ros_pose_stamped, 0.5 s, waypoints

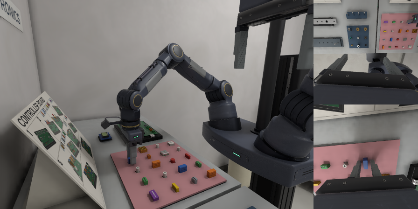R 574 -51 17, 0 0 -100, 10 -100 0, 29. L 392 291 358, 0 0 -100, 0 -100 0, 110. Base. Camera 686 510 347, -35 -91 -21, -94 35 1
right_pose: {position: {x: 0.5735, y: -0.0507, z: 0.0175}, orientation: {x: -0.999, y: -0.050, z: 0.001, w: 0.001}}
right_gripper: {position: 0.0287}
left_pose: {position: {x: 0.3919, y: 0.2906, z: 0.3582}, orientation: {x: 1.000, y: 0.000, z: -0.001, w: 0.000}}
left_gripper: {position: 0.1100}
base: {forward: 0.0000, left: 0.0000, turn_left: 0.000}

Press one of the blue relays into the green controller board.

right_pose: {position: {x: 0.5731, y: -0.0504, z: 0.0177}, orientation: {x: -0.999, y: -0.050, z: 0.001, w: 0.001}}
right_gripper: {position: 0.0000}
left_pose: {position: {x: 0.3920, y: 0.2905, z: 0.3582}, orientation: {x: 1.000, y: 0.000, z: -0.001, w: 0.000}}
base: {forward: 0.0000, left: -0.0001, turn_left: 0.000}
